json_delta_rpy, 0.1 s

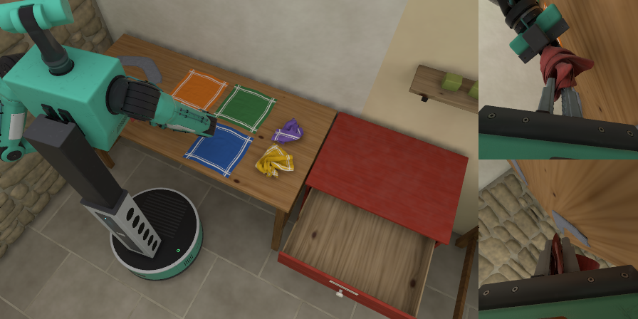R 439 118 886, 35 88 -32, -48 -13 -87, 13. L 353 145 937, 80 -47 -36, -5 56 -83, 12. Base. Camera -537 -849 2385, 48 20 -85, 34 -94 -4

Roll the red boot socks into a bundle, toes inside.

{"right": {"grip": 0.09}, "left": {"position": {"x": -0.2, "y": -0.4, "z": 0.2}, "rotation": {"roll": 0.4, "pitch": -0.4, "yaw": 0.0}, "grip": 0.08}}
